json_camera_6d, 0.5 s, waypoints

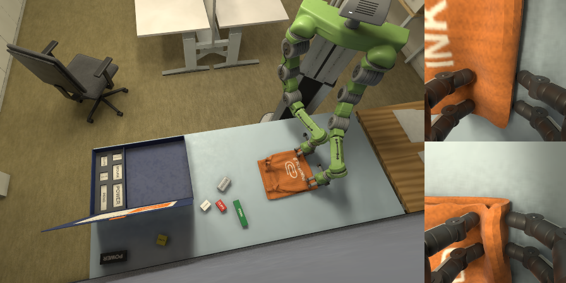R 601 80 1567, -12 44 89, 97 -16 21, 24, tips 18 -23 144, 18 17 143, -18 17 143, -18 -19 144. L 650 266 1479, -15 44 88, 96 -14 23, 43, tips 18 30 147, 18 -30 146, -18 -30 146, -18 29 146. Base. Camera 1459, 2 -42 -91
{"right": {"position": [0.601, 0.080, 1.567], "rotation": [-0.231, -0.885, 0.404, 0.965, -0.157, 0.208], "gripper": 0.024, "thumb": [0.018, -0.023, 0.144], "index": [0.018, 0.017, 0.143], "middle": [-0.018, 0.017, 0.143], "ring": [-0.018, -0.019, 0.144]}, "left": {"position": [0.650, 0.266, 1.479], "rotation": [-0.223, -0.886, 0.406, 0.963, -0.137, 0.231], "gripper": 0.043, "thumb": [0.018, 0.030, 0.147], "index": [0.018, -0.030, 0.146], "middle": [-0.018, -0.030, 0.146], "ring": [-0.018, 0.029, 0.146]}, "base": [0.000, 0.000, 0.000]}

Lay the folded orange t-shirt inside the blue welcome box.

{"right": {"position": [0.595, 0.081, 1.568], "rotation": [-0.231, -0.886, 0.401, 0.966, -0.161, 0.202], "gripper": 0.015, "thumb": [0.018, -0.019, 0.145], "index": [0.018, 0.016, 0.145], "middle": [-0.018, 0.016, 0.145], "ring": [-0.018, -0.016, 0.145]}, "left": {"position": [0.645, 0.268, 1.481], "rotation": [-0.225, -0.886, 0.406, 0.964, -0.143, 0.224], "gripper": 0.000, "thumb": [0.018, 0.002, 0.138], "index": [0.018, 0.006, 0.133], "middle": [-0.018, 0.007, 0.133], "ring": [-0.018, -0.006, 0.133]}, "base": [0.000, 0.000, 0.000]}
